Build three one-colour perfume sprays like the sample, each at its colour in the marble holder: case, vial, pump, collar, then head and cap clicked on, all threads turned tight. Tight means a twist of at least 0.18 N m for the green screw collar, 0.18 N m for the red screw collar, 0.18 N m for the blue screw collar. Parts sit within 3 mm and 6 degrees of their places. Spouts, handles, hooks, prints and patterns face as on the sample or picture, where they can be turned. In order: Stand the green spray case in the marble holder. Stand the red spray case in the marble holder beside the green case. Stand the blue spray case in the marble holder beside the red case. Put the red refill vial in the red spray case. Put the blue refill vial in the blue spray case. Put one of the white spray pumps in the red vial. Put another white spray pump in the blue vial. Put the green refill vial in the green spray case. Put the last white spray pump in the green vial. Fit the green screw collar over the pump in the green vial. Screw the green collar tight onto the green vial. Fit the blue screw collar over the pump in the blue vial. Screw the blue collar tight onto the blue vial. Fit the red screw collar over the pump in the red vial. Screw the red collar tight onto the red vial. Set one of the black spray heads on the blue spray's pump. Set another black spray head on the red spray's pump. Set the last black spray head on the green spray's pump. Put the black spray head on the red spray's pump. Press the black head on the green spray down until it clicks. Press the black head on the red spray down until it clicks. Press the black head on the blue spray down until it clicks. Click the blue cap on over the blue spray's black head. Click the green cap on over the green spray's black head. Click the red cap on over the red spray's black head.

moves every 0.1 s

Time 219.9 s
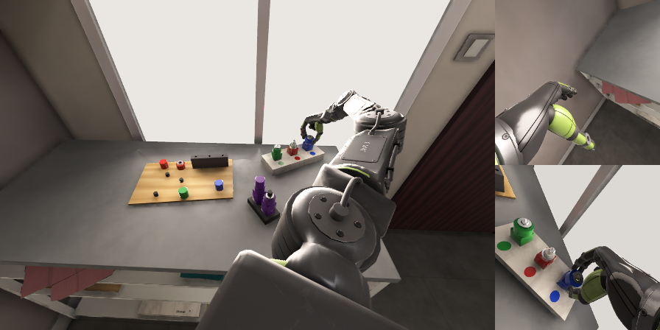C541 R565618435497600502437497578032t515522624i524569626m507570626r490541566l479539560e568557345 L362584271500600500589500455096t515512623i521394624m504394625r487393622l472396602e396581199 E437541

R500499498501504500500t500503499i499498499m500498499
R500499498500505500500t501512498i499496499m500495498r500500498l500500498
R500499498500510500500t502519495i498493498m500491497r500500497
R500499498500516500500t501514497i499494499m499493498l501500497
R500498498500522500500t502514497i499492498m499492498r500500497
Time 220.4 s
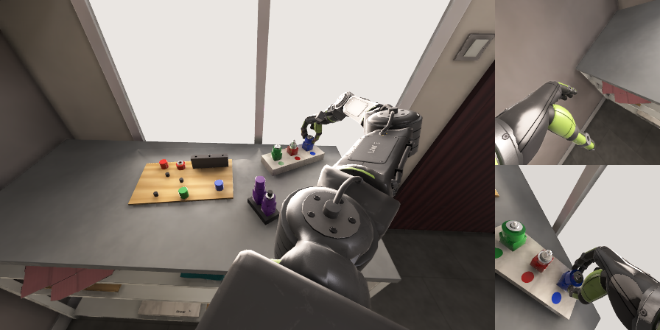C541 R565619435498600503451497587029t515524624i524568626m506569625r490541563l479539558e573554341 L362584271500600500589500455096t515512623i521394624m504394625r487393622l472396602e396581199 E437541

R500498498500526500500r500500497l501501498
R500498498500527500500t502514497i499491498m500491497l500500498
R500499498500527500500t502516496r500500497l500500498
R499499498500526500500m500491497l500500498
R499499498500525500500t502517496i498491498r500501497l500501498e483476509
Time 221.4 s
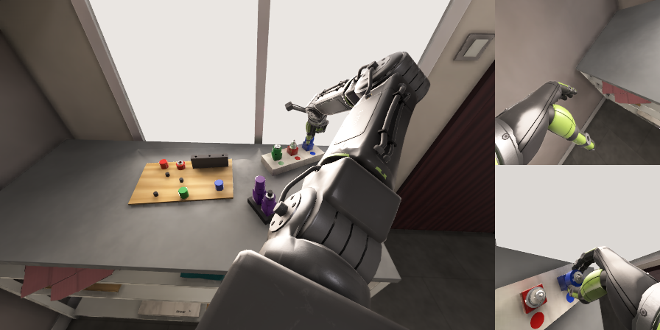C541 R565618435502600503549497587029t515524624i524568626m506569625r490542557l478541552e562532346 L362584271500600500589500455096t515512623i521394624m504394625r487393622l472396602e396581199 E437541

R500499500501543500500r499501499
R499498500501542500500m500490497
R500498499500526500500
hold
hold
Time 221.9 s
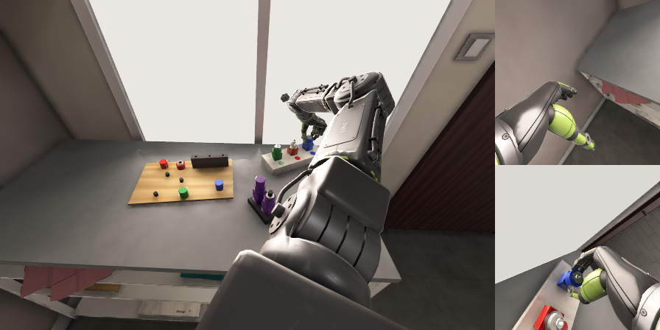C541 R564619435503600502587497549029t515524624i524567625m507569625r490542556l478542551e557541351 L362584271500600500589500455096t515512623i521394624m504394625r487393622l472396602e396581198 E437541

hold
hold
hold
R501498499
R501498499
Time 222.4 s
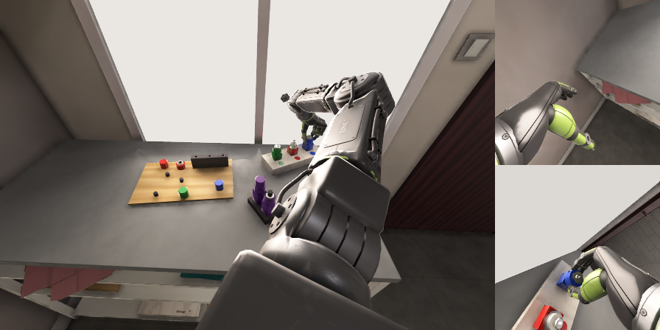C541 R565618435503600502587497549029t515524624i524567625m507569625r490542556l478542551e557541351 L362584271500600500589500455096t515512623i521394624m504394625r487393622l472396602e396581198 E437541

hold
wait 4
R501498499500499500500t501510498i499495499m500495498
Rt499500500i500499500m500499500
R501497499500498500500t500498500i500502500m500502500
R500498499501494500500t500496500i500504500m500504500
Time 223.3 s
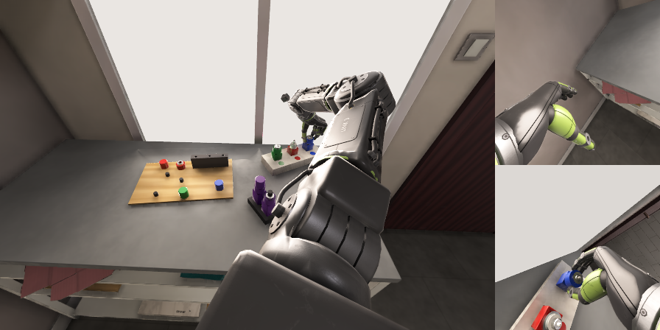C541 R565618436502600502585497552033t515521624i525569626m507570626r490542556l478542551e557541351 L362584271500600500589500455096t515512623i521394624m504394625r487393622l472396602e396581199 E437541

R500498498500479500500t500494500i500509500m500508500r500499502l500499501
R501499497500464500500t500495500r501497503l501498505
R501498497500461501500t500498500i499505500m500504500r500498506l500499503
R501499497500463501500i499501500r500499504l501498505
R500499498500466501500r500500503l501499504
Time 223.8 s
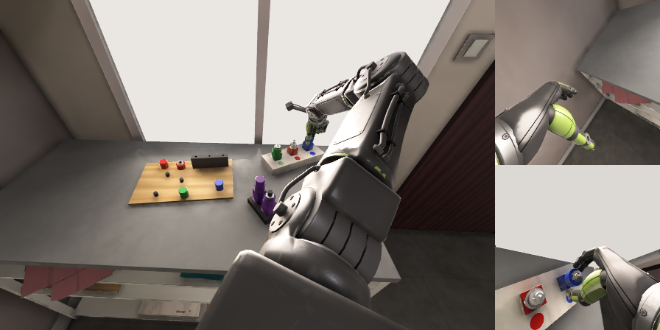C541 R565618435501600503538497593044t515517624i524577626m507577626r490540561l478540556e563532346 L362584271500600500589500455096t515512623i521394624m504394625r487393622l472396602e396581199 E437541

R500499499500471500500r500500502l501499504
R501498500501475500500r500500502l500500502
R500498499500475500500r500500502l500500502
R500498499500474499500r500500502
R500498498500474499500r500500502
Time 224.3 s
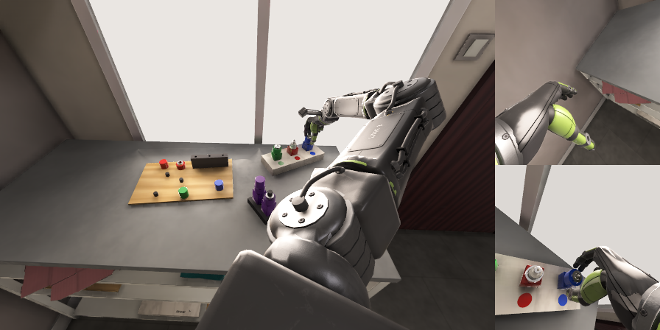C541 R565618436500600503490497599044t515517624i524577626m507577626r490540565l478539560e572540340 L362583271500600500589500455096t515512623i521394624m504394625r487393622l472396602e396581199 E437541

R499498498500473500500
R499498499500473500500
R498499500500473500500
R499499499500473500500
R500498499500473500500
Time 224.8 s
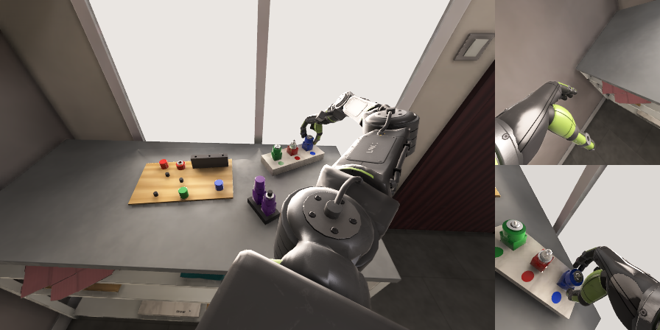C541 R565619435497600502443497582044t515517624i524577626m507577626r490540565l479539560e572555342 L362583271500600500589500455096t515512623i521394624m504394625r487393622l472396602e396581199 E437541

R500497499501481500500
R499495499
R500497497
hold
hold
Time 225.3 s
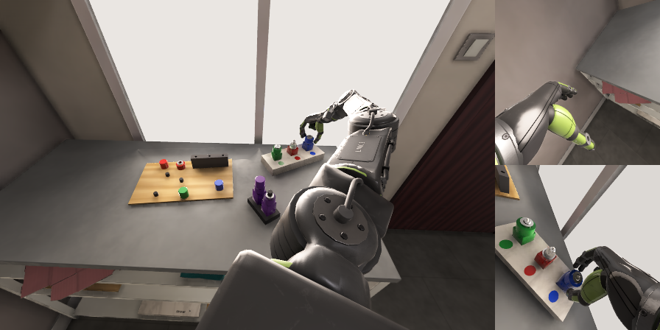C541 R565618436497600503434496575044t515517624i524577626m507577626r490540565l479539560e566558347 L362583271500600500589500455096t515512623i521394624m504394625r487393622l472396602e396581199 E437541

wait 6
R499498497
hold
hold
hold
hold
hold
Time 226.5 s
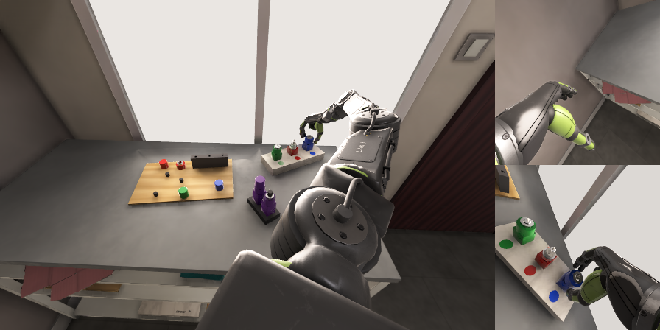C541 R565618435497600503434496575044t515517624i524577626m507577626r490540565l479539560e566558347 L362583271500600500589500455096t515512623i521394624m504394625r487393622l472396602e396581199 E437541

R500498498500501500500t500505500i500494500m500494500
R500499498500502500500
R500499497500502500500t500505500i500494500m500494500
R500498497500502500500t500504500i500494500m500494500
R500498498500502500500t500504500i500494500m500494500
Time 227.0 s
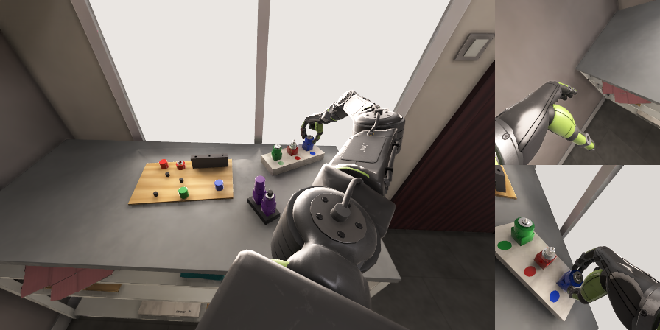C541 R565618435497600502437496577032t515522625i524569626m507570626r490540565l479539560e568558346 L362583271500600500589500455096t515512623i521394624m504394625r487393622l472396602e396581199 E437541

R499498498500503500500t501500500i500499500m500499500
R499499498500503499500t501508498i500497499m499497498l500500499
R500499498500505500500t502517496i499494498m499494497r500500497l501500497
R500499498500511500500t502522494i499490497m499490496
R500498498501516500500t502520495r500500497
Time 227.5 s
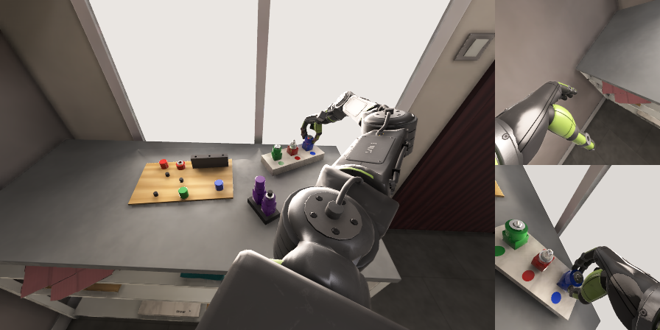C541 R565619435498600502448497585029t514524624i524568625m506569625r490540563l479539557e571556343 L362583271500600500589500455096t515512623i521394624m504394625r487393622l472396602e396581199 E437541

R500498498501522500500t502520495i498489497m500489497r500500497l501500497
R500498498500526500500
R500498498500528500500r500500497
R500499498500527500500r500501497l500500498
R500499498500526500500
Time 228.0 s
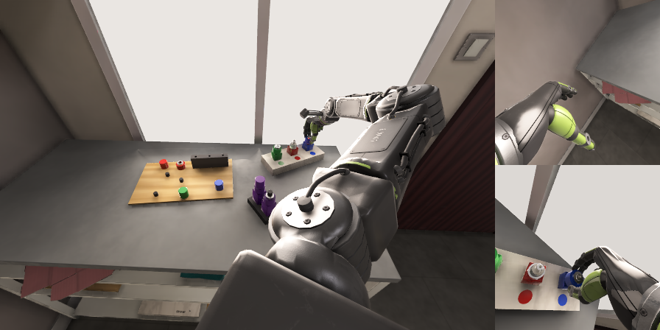C541 R565618435500600503493497600029t514524624i524568625m506569626r490540559l479539554e574543339 L362583271500600500589500455096t515512623i521394624m504394625r487393622l472396602e396581199 E437541

R500499498500525500500m500490496r500501498l500500498
R500499497500525501500e476475514
R500499498500526501500r500501498l500501498
R500499498500529500500
R500499498500532500500
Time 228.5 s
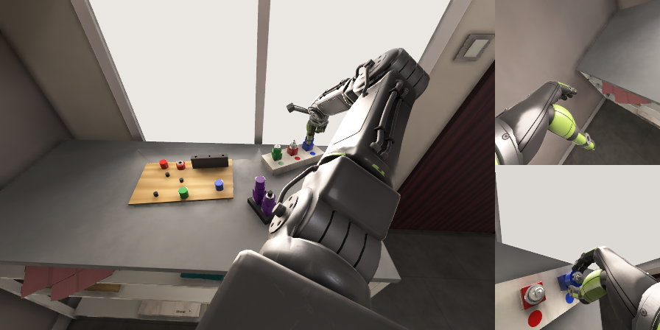C541 R565619435501600503542496591029t514524624i524568625m506569625r490541557l479540551e562530346 L362584271500600500589500455096t515512623i521394624m504394625r487393622l472396602e396581198 E437541

R500499499500534500500r499502499l500501499
R500499500501541500500
R500499500501544499500
R500498498500529499500
R501498497500510500500
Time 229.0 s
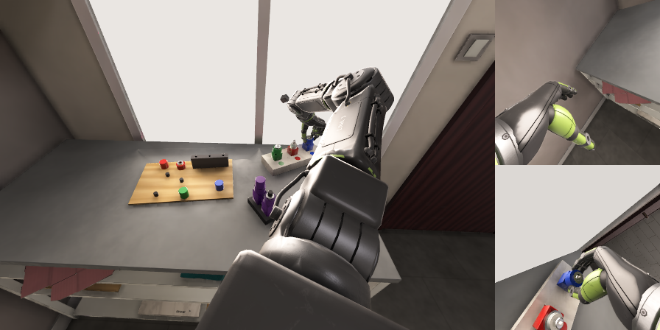C541 R565619435503600502587496549029t514524624i524568625m506569625r490543556l478541551e556540352 L362584271500600500589500455096t515512623i521394624m504394625r487393622l472396602e396581198 E437541

hold
R501498498
hold
hold
hold
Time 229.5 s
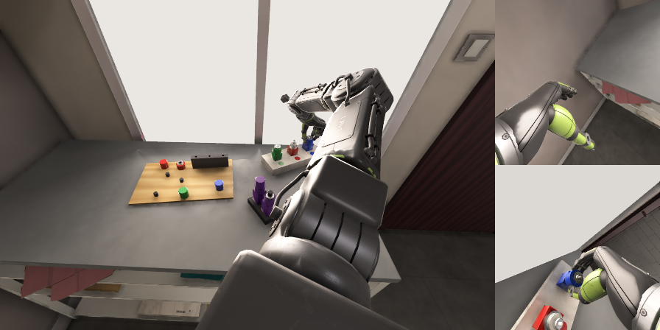C541 R565619435503600502587496549029t514524624i524568625m506569625r490543556l478541551e556540352 L362584271500600500589500455096t515512623i521394624m504394625r487393622l472396602e396581198 E437541

hold
hold
hold
hold
R501499499
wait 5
R500498499t502510498i499495499m500495499
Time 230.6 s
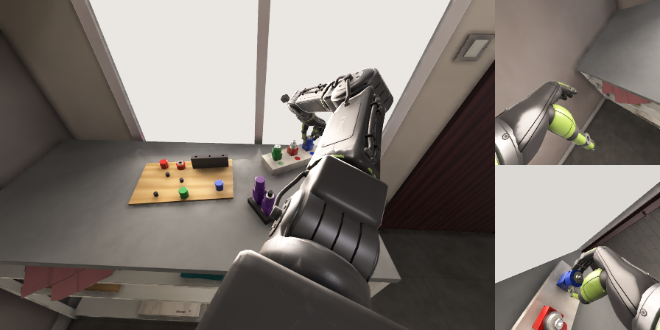C541 R565619435503600502587496549029t514524624i524568625m506569625r490543556l478541551e556540352 L362584271500600500589500455096t515512623i521394624m504394625r487393622l472396602e396581199 E437541

R500498499500499500500t500499500i500499500m500499500
R500498499500498500500t500498500i500502500m500502500
R500498498500494500500t500496500i500504500m500504500
R501498498500479500500t500495500i500508500m500508500r500499502l500499501
R501498498500464501500t500495500i500508500r501497503l501498505
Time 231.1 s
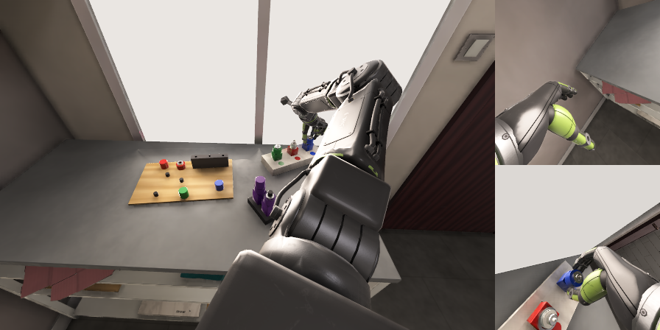C541 R565619436503600503573496568040t514518624i524574626m506575626r490542557l478541551e557536351 L362584271500600500589500455096t515512623i521394624m504394625r487393622l472396602e396581198 E437541

R501498497500460501500t501498500i500505500m500504500r500498506
R501498497500463501500i500501500r500499504
R501498498500467500500
R500498499501471500500m500499500r500501504l500500502
R500498500500474500500
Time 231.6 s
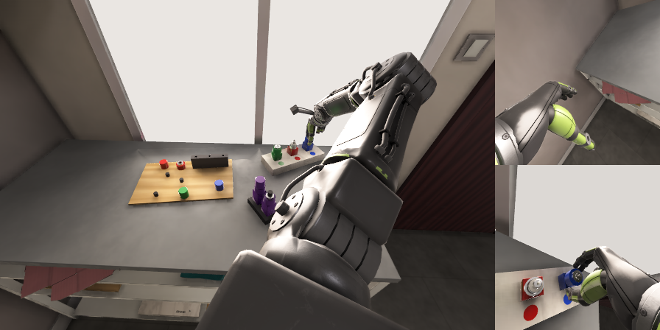C541 R565619436500600504517496598044t515517624i524576626m506577626r490541563l479539557e565532344 L362584271500600500589500455096t515512623i521394624m504394625r487393622l472396602e396581199 E437541

R501498499500476500500
R500499498500476500500r500500502l500500502
R499498499500475500500r500499501
R498498499500474500500r500499501
R499498499500474500500l501500501
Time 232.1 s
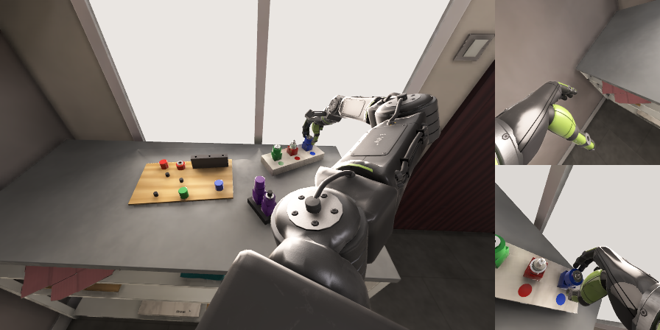C541 R565619435498600503476497597044t515517624i524576626m506576626r490541566l478539559e574547340 L362584271500600500589500455096t515512623i521394624m504394625r487393622l472396602e396581199 E437541

R499498499500475499500
R499498499501475499500
R500499499500476500500
R500499499500478500500
R499496499501486500500
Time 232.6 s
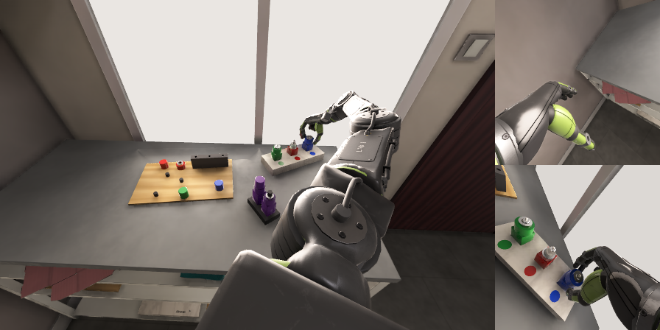C541 R565619436497600503434496575044t515517624i524576626m506576626r490540566l479539559e567558346 L362584271500600500589500455096t515512623i521394624m504394625r487393622l472396602e396581198 E437541

hold
hold
hold
hold
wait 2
R499499497
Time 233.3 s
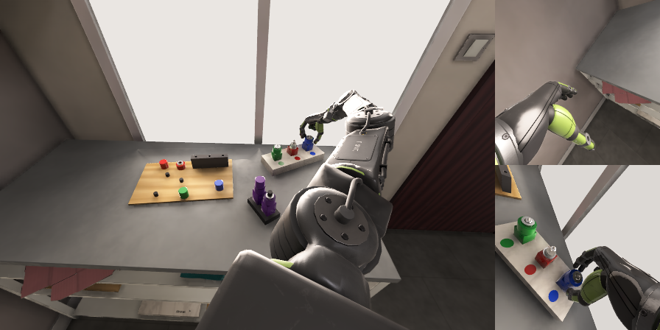C541 R565619435497600503433496574044t515517624i524576626m506576626r490540566l479539559e565558348 L362584271500600500589500455096t515512623i521394624m504394625r487393622l472396602e396581198 E437541

hold
hold
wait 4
Rt500505500i500495500m500494500
R500498498500502500500
Ri500495500m500494500
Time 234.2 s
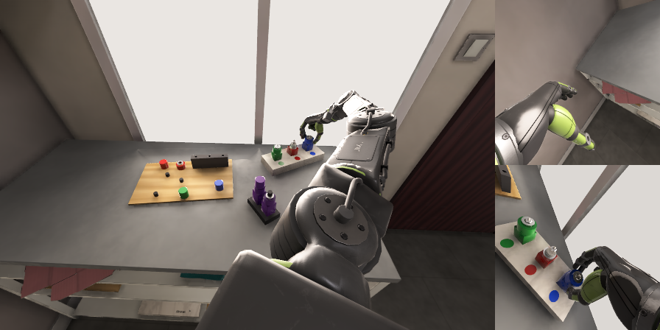C541 R565619435497600503434496575036t515521624i524573626m506572626r490540566l479539559e566558347 L362584271500600500589500455096t515512623i521394624m504394625r487393622l472396602e396581198 E437541

R500498497500502500500t500504500i500494500m500494500
R499498498500503500500t500504500i500494500m500499500
Rt500499500i500494500
R499498497500503500500t500505499i500498499m500497498e506503495
R499499497500505500500t501513497i499495498m500492497r500500498l500500498e508501494
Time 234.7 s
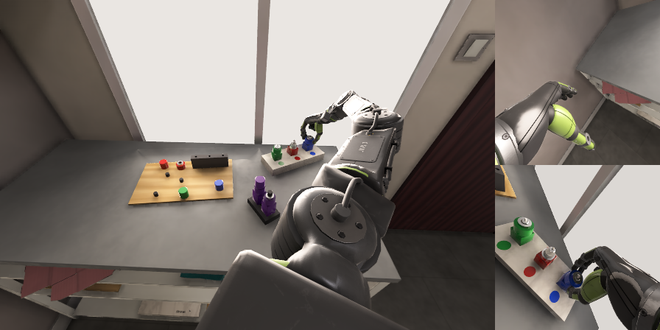C541 R565619435498600502437497578033t515521625i524568626m506569626r490540566l479539559e568558345 L362584271500600500589500455096t515512623i521394624m504394625r487393622l472396602e396581199 E437541

R500499498501511500500t502520496i499493498m500490497r500500497
R500499498500517500500t502515497i499494499m500493498l501500497
R500498498500522500500t503515497i499493499m499492498r500500497l501501497
R500498498500526500500t503515496i499492498m499491497r500500497
R500499498501528500500t503517496i499491498m499490497l500500498
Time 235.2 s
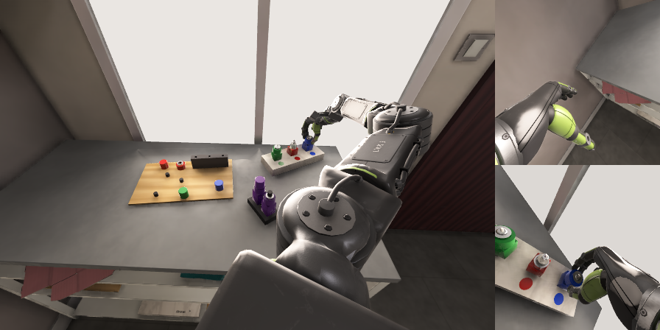C541 R565619435499600503467497594030t515523624i524569626m506569625r490540562l479540555e575551339 L362584271500600500589500455096t515512623i521394624m504394625r487393622l472396602e396581199 E437541

R500499498501529500500t502518495r500500497l500500498
R499498498500528500500t502519495i498490497m500489496l500500498
R499499498500527501500r500501497l500501498
R499500498500526501500l500501498
R500500498499528500500r500501498
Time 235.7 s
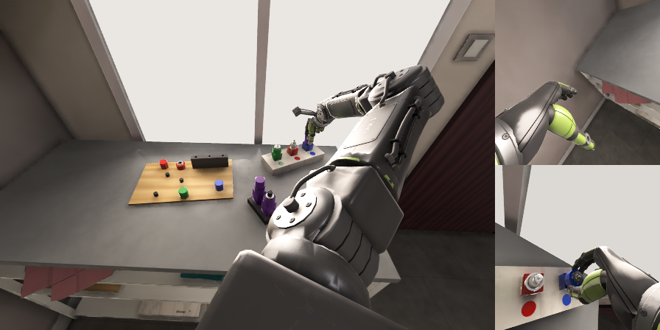C541 R565619435500600504512496599029t515523624i524568625m506568625r490541558l479540553e568535343 L362584271500600500589500455096t515512623i521394624m504394625r487393622l472396602e396581198 E437541

R500499498500532500500
R500499499501534500500
R500499499500538500500r499501499l500501499
R500498500500545500500
R500498500501541500500
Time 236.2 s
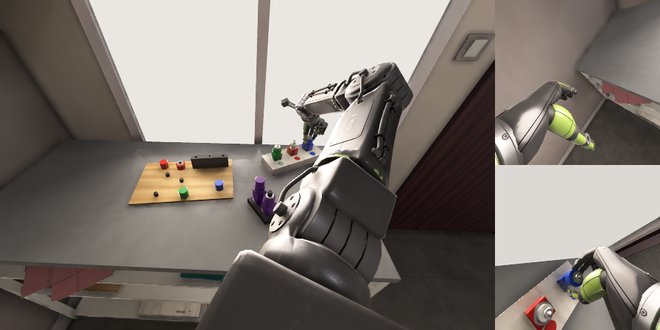C541 R564619436502600503576497565030t515523624i524568625m506568625r490542557l478542551e560538350 L362584271500600500589500455096t515512623i521394624m504394625r487393622l472396602e396581199 E437541

R501499498500522500500
hold
R500498498500501500500
hold
hold
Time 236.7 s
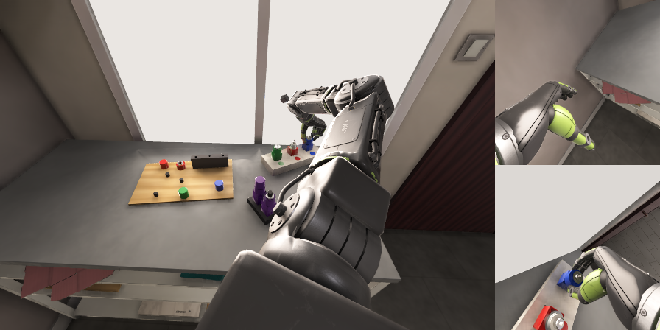C541 R564619435503600502587496549029t515523624i524568625m506568625r490542556l478542551e558543352 L362584271500600500589500455096t515512623i521394624m504394625r487393622l472396602e396581198 E437541

hold
hold
R501498499
hold
hold
R500498499
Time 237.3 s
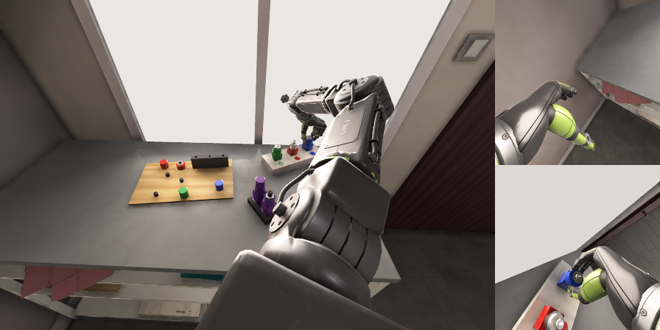C541 R565619435503600502587497549029t515523624i524568625m506568625r490542556l478542551e558543352 L362584271500600500589500455096t515512623i521394624m504394625r487393622l472396602e396581198 E437541

hold
hold
R501498499500499500500t501515497i499492499m500492498r500501499
R501497498500498500500t500505499i500497499m500497499r500501500
R501497498500498500500t500499500i500501500m500501500r500499500
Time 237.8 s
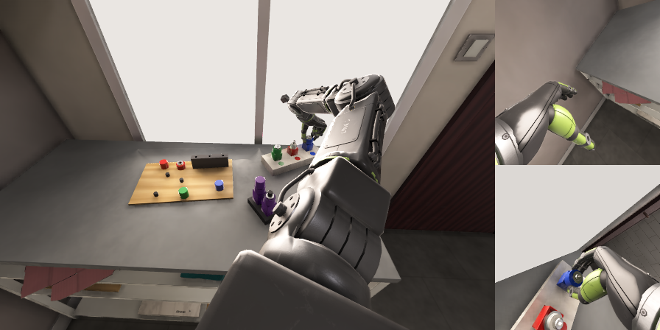C541 R565619435503600502586497551031t515522624i524569625m506568626r490543556l478542551e558542351 L362584271500600500589500455096t515512623i521394624m504394625r487393622l472396602e396581198 E437541

R500498498500495500500t500497500i500503500m500503500r500499500
R500498499500479500500t500496500i500505500m500505500
R501498498500463500500t500494500i500507500m500508500r500500503l500498504e515479486
R502498497500459501500t500497500i500505500m500506500r500499504l500499503
R501499497500460501500m500503500r500499507l501498506
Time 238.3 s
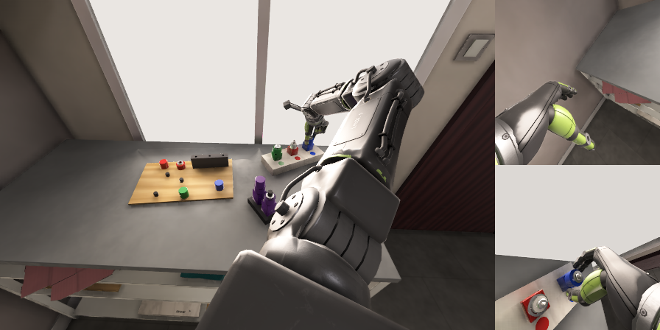C541 R565619436502600503548497588044t515517624i524576625m506577626r490541559l478540554e563535347 L362584271500600500589500455096t515512623i521394624m504394625r487393622l472396602e396581199 E437541

R501498498500464501500l501499504
R500499499500471501500r500500504l500500503
R500498500501474500500r500500502l500500502
R500498499501475499500r500500502l500500502
R500498498500474499500r500500502
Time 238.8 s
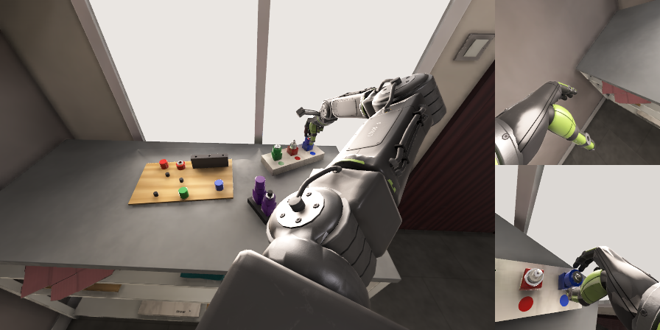C541 R565619436500600504496496600044t515517624i524576625m506577626r490540565l478539559e572539341 L362584271500600500589500455096t515512623i521394624m504394625r487393622l472396602e396581199 E437541

R500498498499473500500
R499498499500473500500
R498499500500473500500
R499499500500474500500
R499498499500474500500
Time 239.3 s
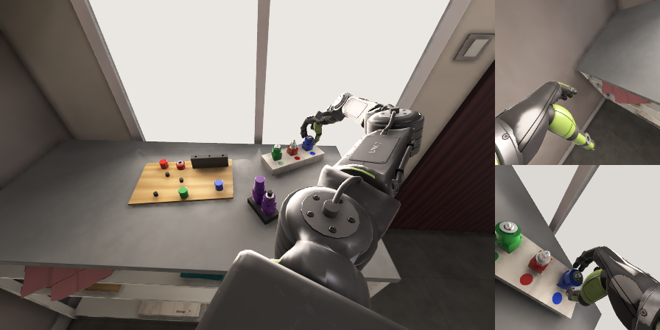C541 R565619436497600502449497586044t515517624i524576625m506577626r490540566l478539559e573555341 L362583271500600500589500455096t515512623i521394624m504394625r487393622l472396602e396581199 E437541

R499498498500476500500
R500497499501484500500
R500496499
hold
hold
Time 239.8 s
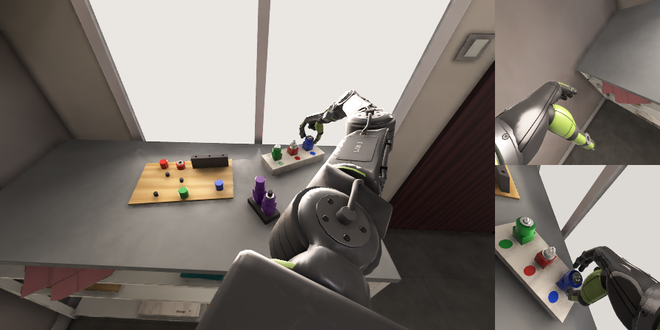C541 R565619436497600503433496575044t515517624i524576625m506577626r490540566l478539559e565559347 L362584271500600500589500455096t515512623i521394624m504394625r487393622l472396602e396581198 E437541

hold
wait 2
R500498497
hold
hold
R499498497
